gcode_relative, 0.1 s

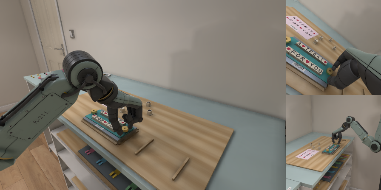R 452 302 913, 0 0 -100, 57 82 0, 12, tips 20 36 149, 20 82 151, 8 53 90, -13 49 80. Base. Camera 558 -117 1220, -9 91 -40, 100 10 -1

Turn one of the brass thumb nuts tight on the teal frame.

G91 G1 X6.4 Y8.5 Z0.1 A0.0 B0.0 C0.0 S9.4
M100 (index) -0.2 -0.9 -0.1
M100 (base) 0.1 0.0 -0.1
